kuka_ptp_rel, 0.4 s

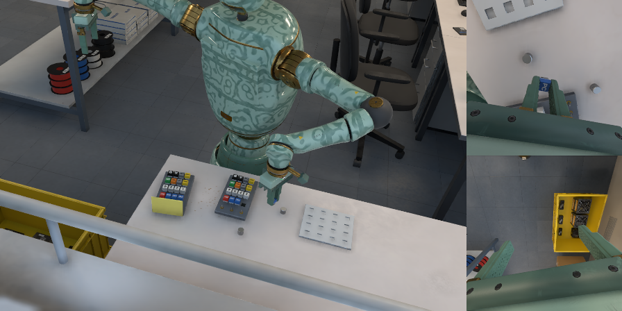R joints 144 75 -111 102 -127 135 -154, 442 -438 1054, 0 0 -100, 76 65 0, 110. L joints -20 95 11 127 104 -85 -26, 363 405 815, 0 3 -100, 100 -2 0, 17. Torso joints 235. Base. Camera 1208 927 1817, -59 -49 -65, -68 73 7

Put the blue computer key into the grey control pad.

R: PTP_REL {A1 -1.00, A2 0.11, A3 0.07, A4 0.12, A5 0.37, A6 -1.05, A7 0.68}
L: PTP_REL {A1 -19.52, A2 25.20, A3 10.52, A4 -2.55, A5 -0.37, A6 20.60, A7 27.44}
L: GRIP(0.0)
SET_torso({t1 4.4})
